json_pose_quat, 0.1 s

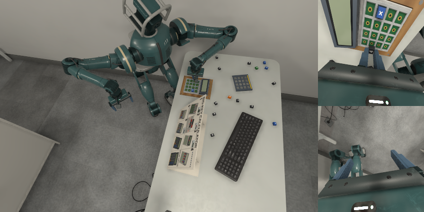R 277 -365 186, 0 0 -100, 0 -100 0, 110. L 286 191 61, -14 14 -98, -70 -72 0, 15. Base. Camera 895 -316 1134, -45 13 -88, 49 87 -12
{"right": {"position": [0.277, -0.365, 0.186], "rotation": [0.000, -1.000, 0.000, -0.001], "gripper": 0.110}, "left": {"position": [0.286, 0.191, 0.061], "rotation": [0.038, -0.922, 0.373, 0.092], "gripper": 0.015}, "base": [0.000, 0.000, 0.000]}

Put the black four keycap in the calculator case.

{"left": {"position": [0.286, 0.191, 0.056], "rotation": [0.038, -0.923, 0.373, 0.092], "gripper": 0.012}}
